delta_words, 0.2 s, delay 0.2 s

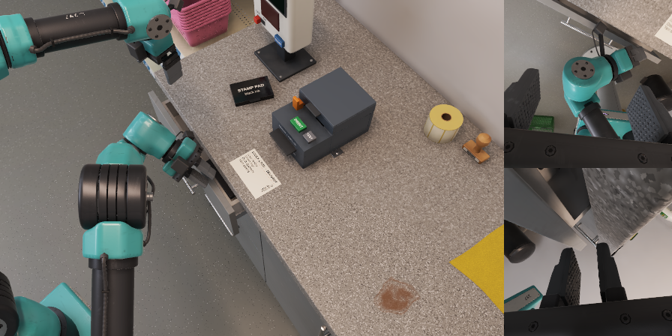R -176 1009 580, 74 54 -40, 67 -61 42, 21. L -254 750 724, 0 100 0, 74 0 -67, 94. Camera 1001, -5 86 51, 100 6 0

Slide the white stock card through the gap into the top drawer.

R up 32 near 9 tipaway 2 ccw 2 tipleft 1 open 14
